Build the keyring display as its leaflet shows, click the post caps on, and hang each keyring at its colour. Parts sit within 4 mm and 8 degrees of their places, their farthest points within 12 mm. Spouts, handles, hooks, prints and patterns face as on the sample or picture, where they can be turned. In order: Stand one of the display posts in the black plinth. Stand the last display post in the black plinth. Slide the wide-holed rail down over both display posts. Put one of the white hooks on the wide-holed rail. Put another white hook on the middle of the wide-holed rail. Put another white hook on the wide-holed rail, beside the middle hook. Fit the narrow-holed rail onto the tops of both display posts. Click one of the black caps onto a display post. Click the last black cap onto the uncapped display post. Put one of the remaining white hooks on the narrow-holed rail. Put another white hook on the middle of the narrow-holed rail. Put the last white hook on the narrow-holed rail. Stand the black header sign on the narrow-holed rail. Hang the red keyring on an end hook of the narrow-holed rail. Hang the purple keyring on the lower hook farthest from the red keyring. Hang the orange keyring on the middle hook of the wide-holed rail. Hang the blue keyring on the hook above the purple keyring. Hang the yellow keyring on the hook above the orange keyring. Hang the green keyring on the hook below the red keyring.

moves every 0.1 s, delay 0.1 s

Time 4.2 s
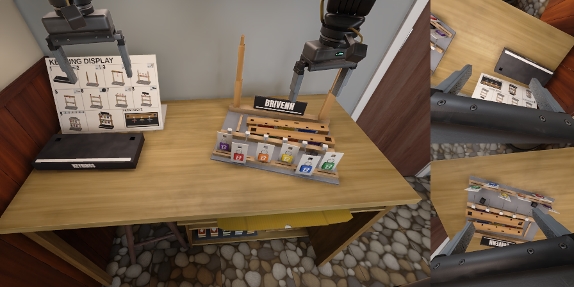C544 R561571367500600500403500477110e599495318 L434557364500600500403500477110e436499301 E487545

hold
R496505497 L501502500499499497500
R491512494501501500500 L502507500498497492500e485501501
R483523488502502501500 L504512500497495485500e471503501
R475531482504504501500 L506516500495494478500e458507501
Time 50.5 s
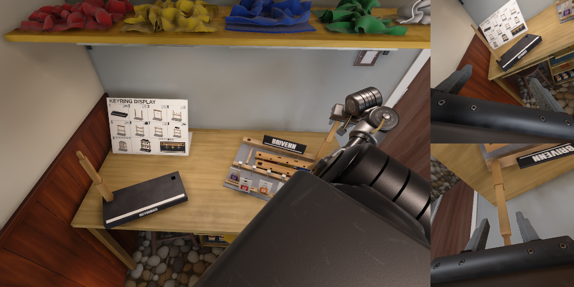C545 R625639417521585549408500539051e579620336 L424639261488530595571569487110e438626132 E455546

R509509519
R509509518
R507508515
R504505510
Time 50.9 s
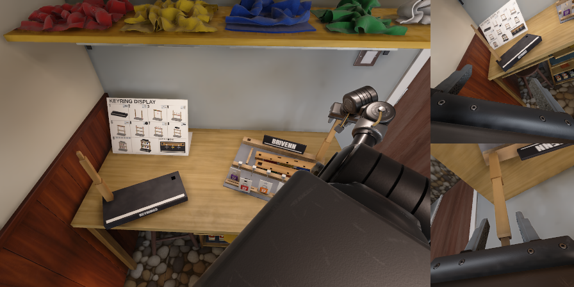C545 R628643424522585548408500540051e587616335 L424639261488530595571570487110e438626132 E455546

R502502504500501500500
hold
R500499500500500500460
R499499500500500500460
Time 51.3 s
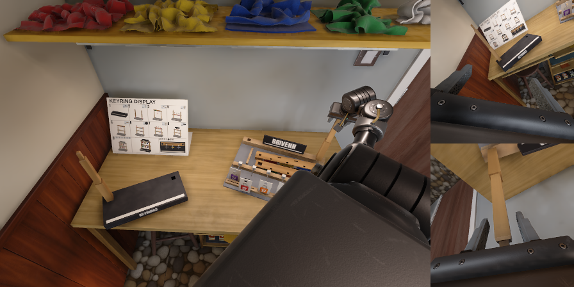C545 R629644427522585548409500541051e590614335 L424639261488530595571569487110e438626132 E455546

R500499500500500500460
R500500500500500500460
R500500500500500500466
hold
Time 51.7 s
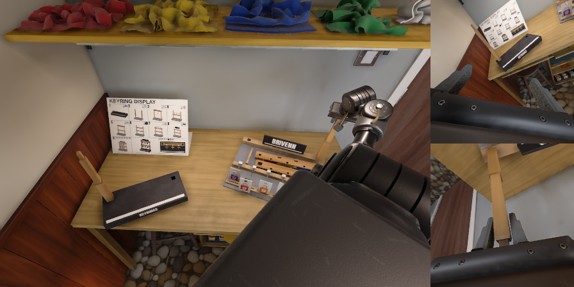C545 R629644427522585548409500541020e590614335 L424639261488530595571570487110e438626132 E455546

hold
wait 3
R499500500
hold
hold
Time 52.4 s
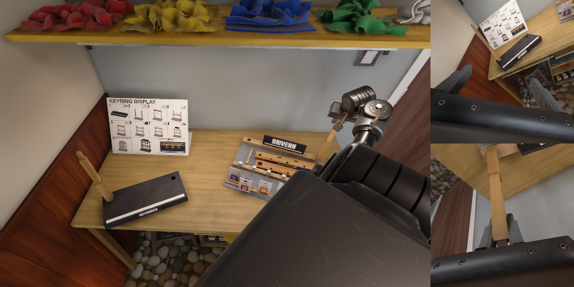C545 R629644427522585548409500541019e590614335 L424639261488530595571569487110e438626132 E455546

hold
R500489500
R499478500
R495470499
R487471498501500500500
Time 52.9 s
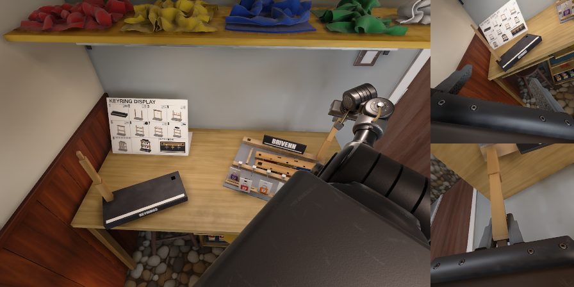C545 R629640427522585548409500541019e588613337 L424639261488530595571570487110e437626132 E455546

R471478495502499501500
R454486493502499501500
R438494492503499502500
R428498492505499502500
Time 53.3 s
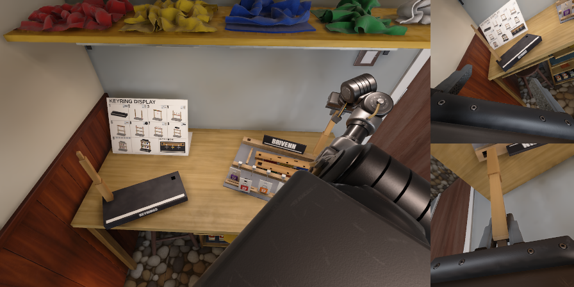C545 R619632425521584550408499540019e577616342 L424639261487530595571570487110e437626132 E455546

R423501492507496503500e427521501
R421502492509493504500
R421503493510490504500
R420504495510489504500
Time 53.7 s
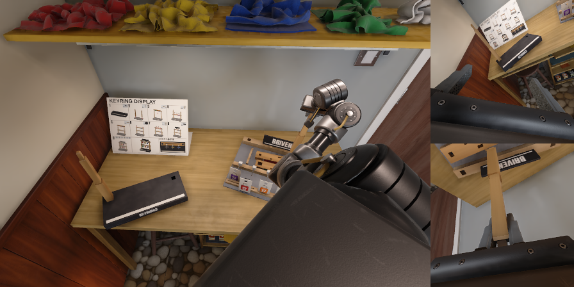C545 R592631422516580558407493536019e551624342 L424639261488530595571569487110e438626132 E455546

R421504496510488503500
R422504496509487502500
R423504497508486500500
R423504499507486499500
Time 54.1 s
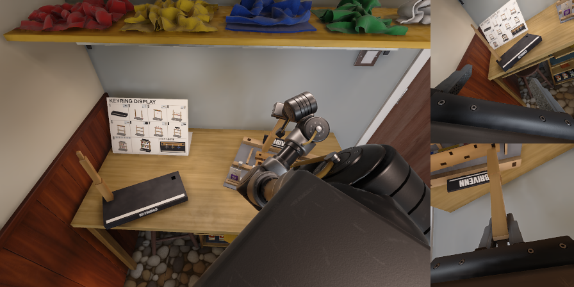C545 R562633420503572569403485520019e529630334 L424639261488530595571569487110e438626132 E455546

R423505500505486499500
R423506501503486498500
R421507503500486497500
R422508503498487495500
